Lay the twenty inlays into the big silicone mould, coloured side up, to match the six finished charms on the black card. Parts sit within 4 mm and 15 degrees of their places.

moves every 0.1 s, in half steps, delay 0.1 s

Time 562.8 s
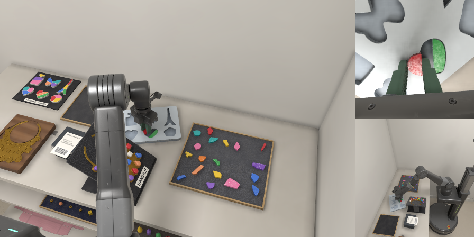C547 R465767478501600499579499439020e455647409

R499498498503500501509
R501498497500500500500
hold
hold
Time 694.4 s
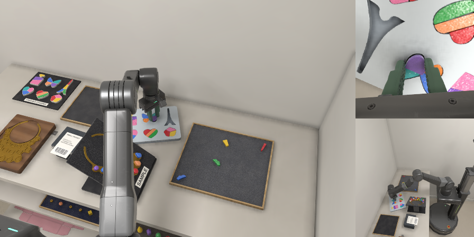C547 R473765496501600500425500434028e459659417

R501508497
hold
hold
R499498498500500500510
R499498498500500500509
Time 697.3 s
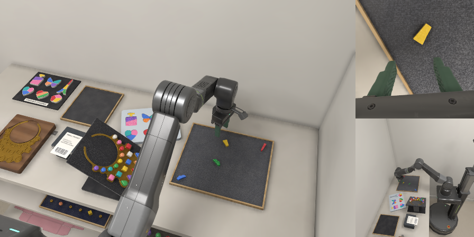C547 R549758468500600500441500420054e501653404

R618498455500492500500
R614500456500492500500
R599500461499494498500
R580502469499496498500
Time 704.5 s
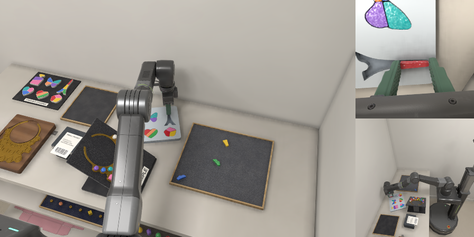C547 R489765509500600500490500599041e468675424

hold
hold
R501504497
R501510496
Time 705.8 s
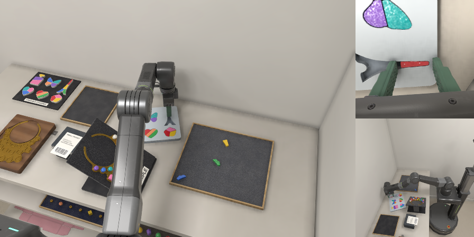C547 R489767508500600499490501599051e468675424

hold
R501498497
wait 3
R501480497502500499494
R508464491
R536458468500498500500
R569464445500496500500
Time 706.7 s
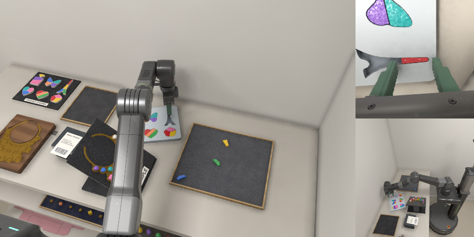C547 R490763508501600500490500599046e468672423

R591476430500494500500
R598490424500492500500
R597498422500492500500
R597498422500492500500
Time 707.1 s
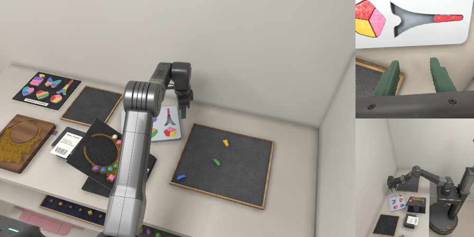C547 R505758496500600500486500599044e478659416

R597498422498492501500
R597498422498490501500
R598498424500492500500
R594500425500494500500
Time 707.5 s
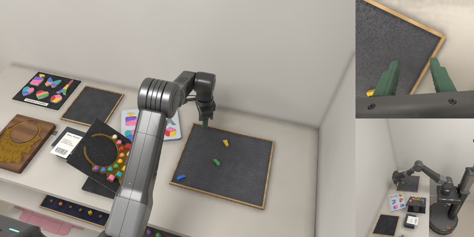C547 R527758479500600500480500598044e490652408

R582500435499494498500
R565502446499496498500
R541506464
R523510480
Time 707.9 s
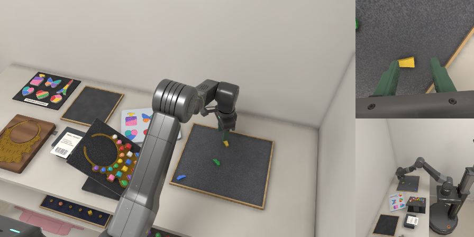C547 R548759463500600500475500597044e501649402

R508506493500498500500
R501500497
hold
hold
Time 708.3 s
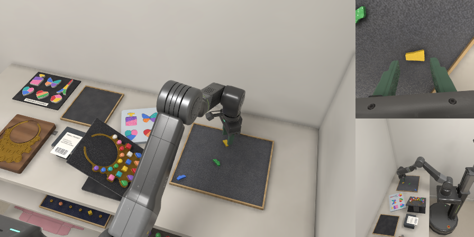C547 R551760461500600500474500596044e503649401

hold
hold
R497498499
R496498499
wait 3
R499506498
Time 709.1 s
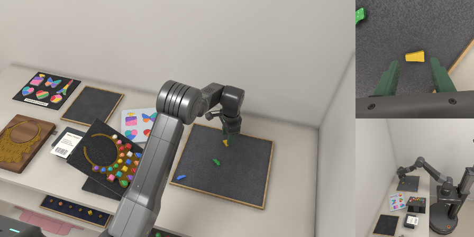C547 R551760461500600500474500596044e503649401

R497516499
R497524499
R497528499
R499522498
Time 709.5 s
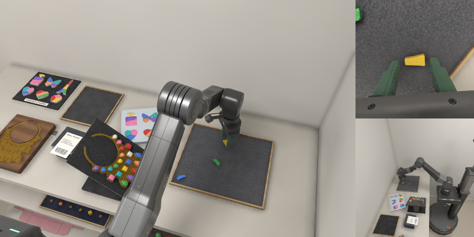C547 R551764461500600500474500597044e503651402

R499514498
hold
hold
R497498499500500500484
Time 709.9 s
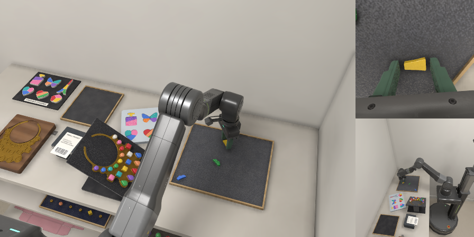C547 R551767461500600500474500597044e504653403

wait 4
R499498498500500500496
R499498498500500500496
hold
hold
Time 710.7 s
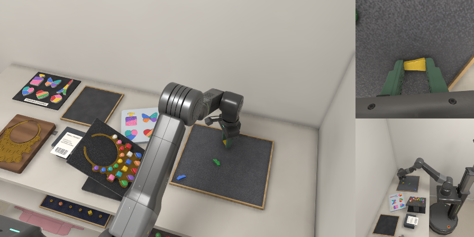C547 R551767461500600500474500597031e504653403

R498480501500504500500
R492460502500512500500
R471452515500540500500
R449458530499568498500
R436474538499582498500
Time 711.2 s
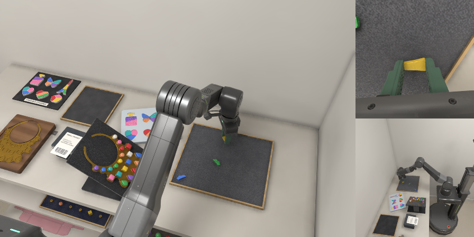C547 R549761462499600500488500599031e501649402

R436488538500588500500
R442494535501590502500
R445498532501590502500
R446500529500590500500
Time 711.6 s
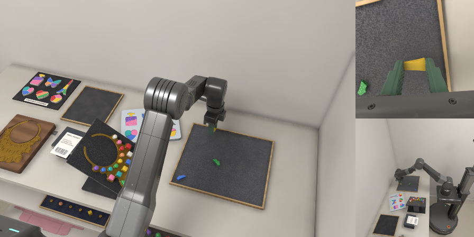C547 R535757471500600500551500586031e493648405

R448498529500590500500
R451498530502590499500
R451500530502590499500
R450500528501590502500
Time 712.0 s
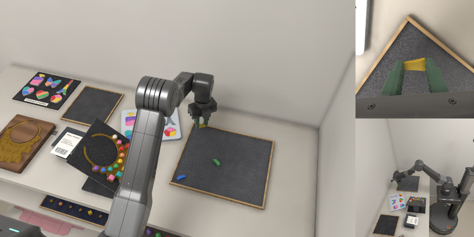C547 R524757478500600500594500534031e487650408

R450498528501590502500
R453498529500590500500
R451498530500590500500
R447498531500590500500
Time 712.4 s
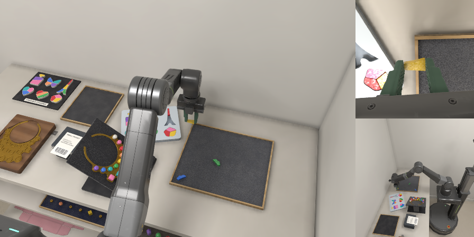C547 R513757484500600500594500466031e481652411

R443500532500590500500
R440500535503590501500
R438504538503588501500
R440518535500574500500
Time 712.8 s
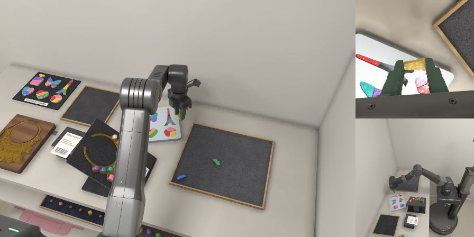C547 R501757492500600500551500414031e474655414

R449530530500556500500
R472532517500532500500
R492526502
R501514497
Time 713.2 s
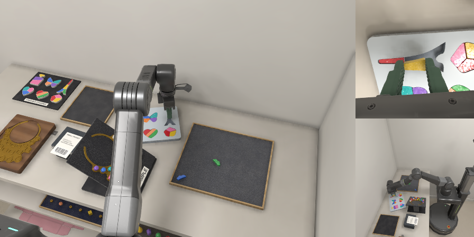C547 R490763499501600500511499401031e468663419

hold
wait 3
R501498497
R503498497
hold
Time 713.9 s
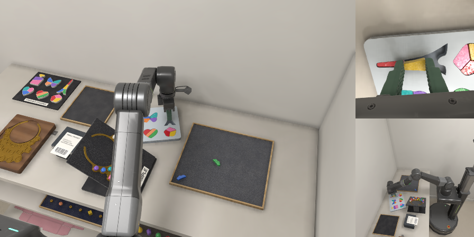C547 R490765499501600500511500401031e468664419

hold
hold
R503498497
R505498496
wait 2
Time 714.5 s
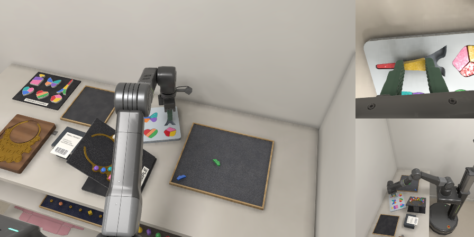C547 R491765499501600500510500401031e469664419

hold
R501504497
R501510497
R500508500
R501504502
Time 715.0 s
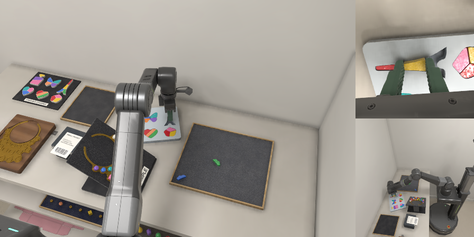C547 R491766498501600500510500401031e469664419

hold
hold
hold
R496498499502502499500
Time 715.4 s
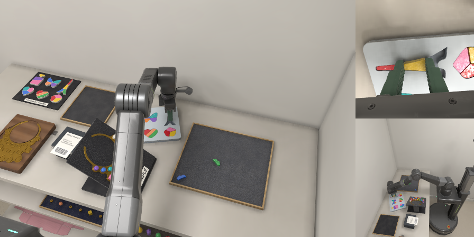C547 R491766499500600500511500401031e469665420

R493494498
R494492495502502499500
hold
hold
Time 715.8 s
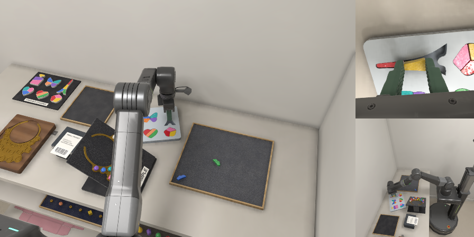C547 R490765499501600500509500400031e468663419

hold
R501504497
R499510498
R500508500500498500500
R501500502
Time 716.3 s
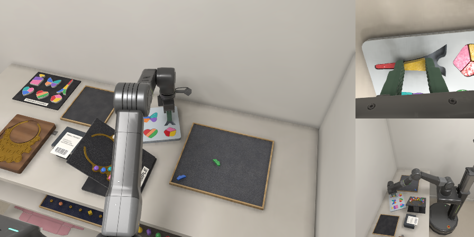C547 R490767499501600501509501400031e468664419

hold
hold
R499500498
hold
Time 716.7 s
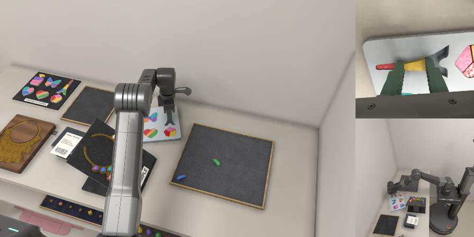C547 R490767499501600501510500400031e468664420

hold
hold
R501498497500500500510
R501498497500500500509
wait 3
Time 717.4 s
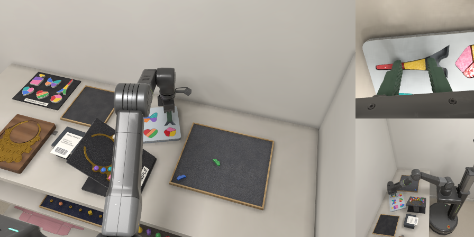C547 R490767499501600500510500400037e468664420

hold
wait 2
R501478496500494500487
R501460489500484500500
R506458458500458500500
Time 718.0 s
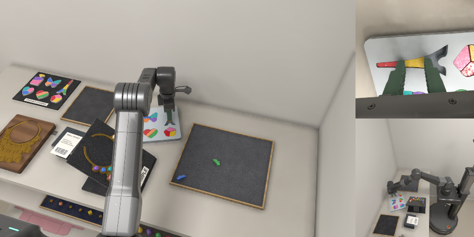C547 R490765499501600500512500401027e468663419

R511466428500430500500
R514478416500414500500
R513492421500408500500
R511498428500406500500
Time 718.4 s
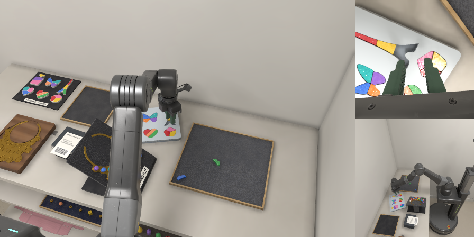C547 R493758484501600501563501422027e469649411

R510498430500406500500
R509498433499408498500
R510498436497408499500
R510498438497406499500
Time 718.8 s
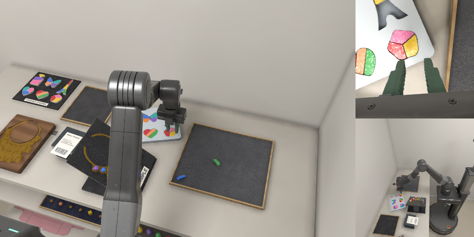C547 R494758471500600502596500473027e471640403

R510498438500406500500
R508498437500408500500
R508498437499408498500
R510500436499406498500
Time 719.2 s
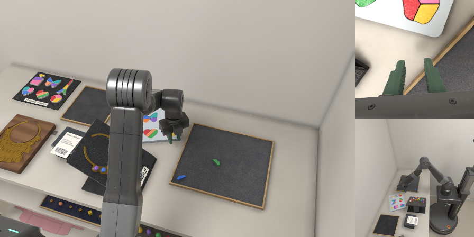C547 R497758455500600501586500551027e472633397

R510498436498406501500
R511498434498406501500
R512498429499408498500
R511498426499408498500
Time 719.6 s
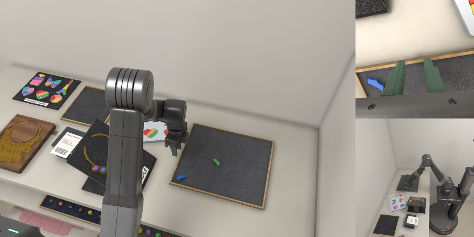C547 R499758441499600500532500595027e474628390

R509500422500410500500
R512502423500420500500
R512502429500436500500
R507506448500458500500
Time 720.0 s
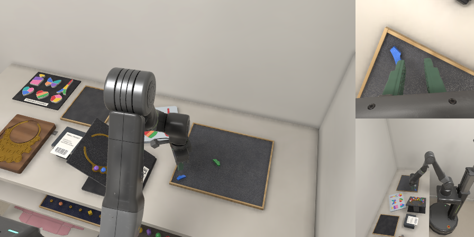C547 R502759425500600500469500595027e475622383

R503508470500478500500
R502506485499490498500
hold
hold
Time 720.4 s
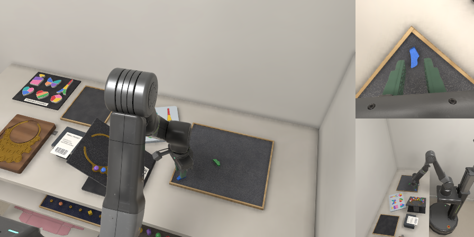C547 R503760419500600500454500589027e476621381

hold
hold
hold
R498500501
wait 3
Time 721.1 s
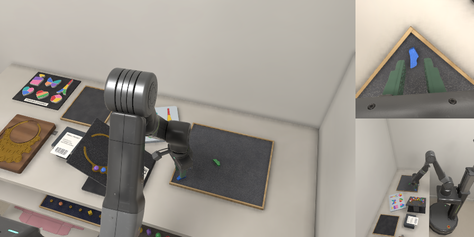C547 R502760419500600500454500589027e476621381

R499506498
R499516496
R499524496
R499528498
R499524498
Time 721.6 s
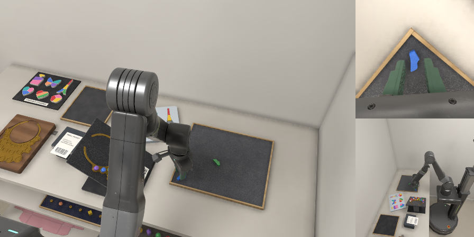C547 R502764419500600500455500589027e477623384

R499514498
hold
R499500498
R500498500500500500484
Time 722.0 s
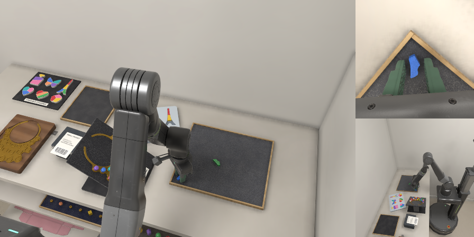C547 R502767419500600500455500589027e478625387

hold
hold
hold
hold
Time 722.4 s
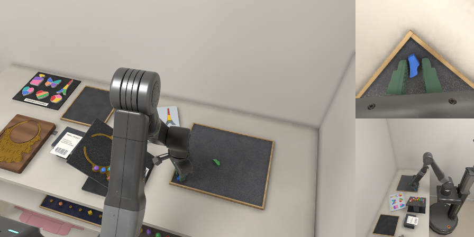C547 R502767419500600500455500589014e478625387

hold
R499500498500500500495
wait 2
R499482498500502500500
R497464505500508500500
R492454534500532500500
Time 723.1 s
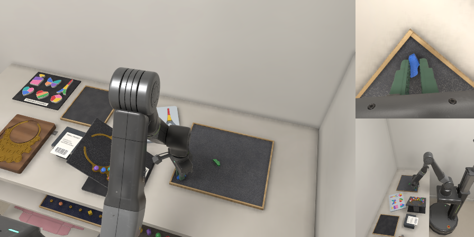C547 R502766419500600500455500589014e477625386

R487456567500558500500
R485472586500574500500
R483490587501582502500
R484498582503584501500
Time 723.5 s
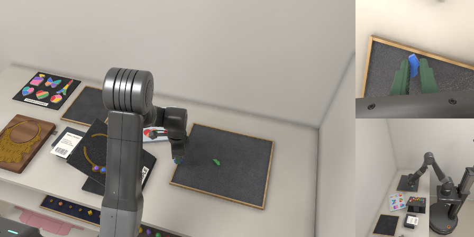C547 R499757434500600500500500600014e474624385

R484498578502584499500
R485498574500584500500
R487498573500584500500
R487498573500584500500
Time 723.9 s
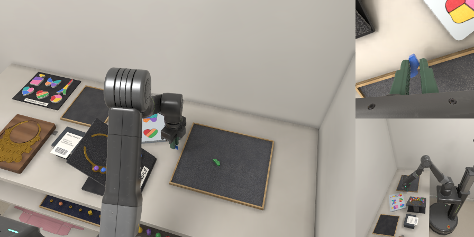C547 R496757452500600500560500580014e472630393

R485500574500584500500
R485500574502584499500
R484498578502584499500
R483500587501584502500
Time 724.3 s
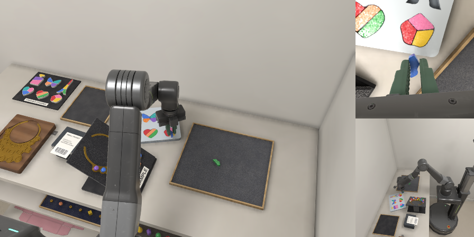C547 R493757469500600499596500528014e470638401

R482506591501580502500
R485520580502564499500
R488530562502546499500
R494532533502526499500
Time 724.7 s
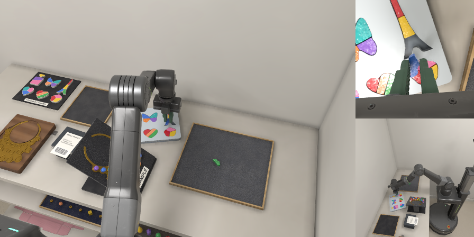C547 R489761488500600499597500474014e468650412

R499526509
R501512497
hold
hold
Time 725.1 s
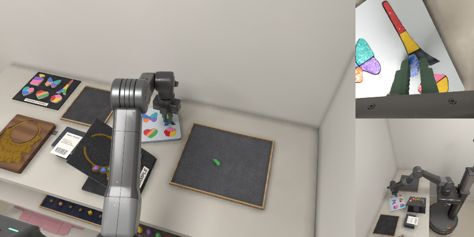C547 R489765491500600500595500467014e468656415

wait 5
R501504497
R501510497
R499508496
R499500496500498500500
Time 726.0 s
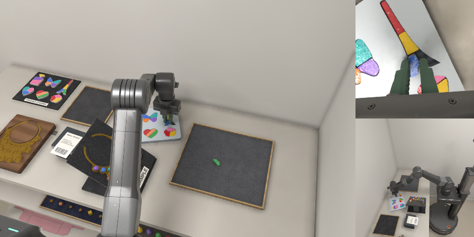C547 R489767491500600500595500467014e468657416

hold
R499498498
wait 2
R501498497501500502510
R501498497501500502509
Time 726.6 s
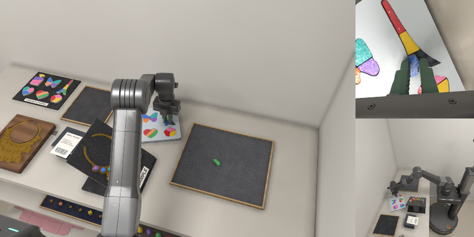C547 R489767491500600500595500468014e468657416

R501498497500500500500
hold
hold
hold
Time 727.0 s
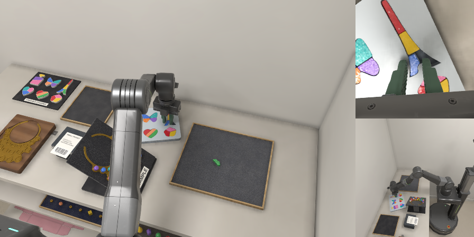C547 R489767490500600500595500468023e468657416

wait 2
R501482497500500500504
R506464492500496500500
R529458466500486500500
R556464437500476500500
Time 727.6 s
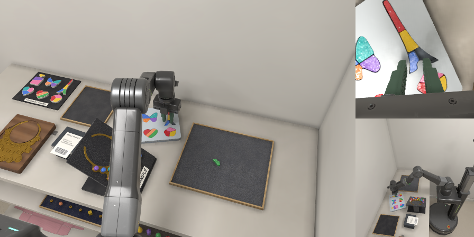C547 R489763490500600500595500470027e468655414

R574476421500466500500
R580490415500460500500
R582498412500454500500
R581500410500452500500
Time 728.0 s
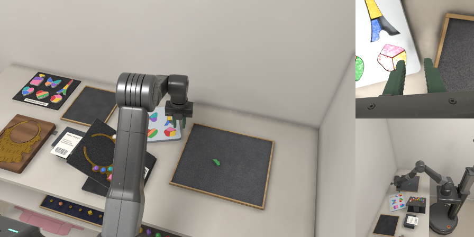C547 R502758477500600500599500489027e476644406

R581498410499452498500
R580498413499452498500
R580498413500454500500
R578500415500458500500
